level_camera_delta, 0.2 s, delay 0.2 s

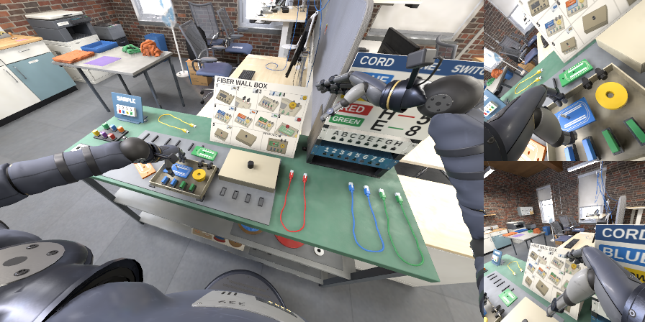R 225 230 422, -71 65 27, 9 -30 95, 96, tips 15 -12 123, 21 106 124, 4 106 125, -13 107 122, -28 104 102. L -266 518 415, -3 100 0, -23 -1 -97, 61, tips 15 -9 125, 24 -84 125, 6 -86 126, -10 -42 59, -22 -41 53. Base. Camera 563, 0 76 65, 100 0 0

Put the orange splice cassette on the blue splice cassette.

R500500500 L470489505500445500499t500499500i500499500m500501500r500500502l501502504 B500500500
